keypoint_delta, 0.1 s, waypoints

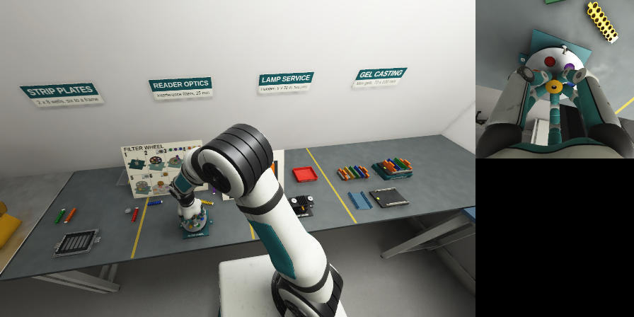R -208 762 359, 0 100 0, 89 0 -45, 24, tips 0 -21 146, 19 -6 146, 11 15 145, -12 16 145, -19 -7 146. Base. Head -8 45. Camera 1686, 0 71 71, 100 0 0

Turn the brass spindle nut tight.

R500498499497500503504500497t500499500i501500500m501500500r500501500l499500500 B500500500 E498501
